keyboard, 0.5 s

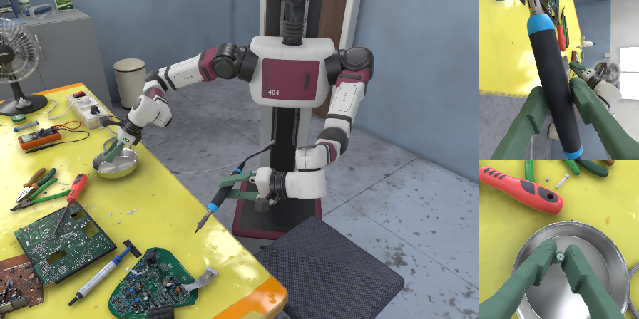R -430 625 917, -65 74 -17, -24 1 97, 8. L -33 550 664, -92 27 27, -30 -95 -8, 23. Camera 703, 0 57 82, 100 1 0

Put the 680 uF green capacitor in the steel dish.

R> a4 f12 w14 e1 x4 L> x23
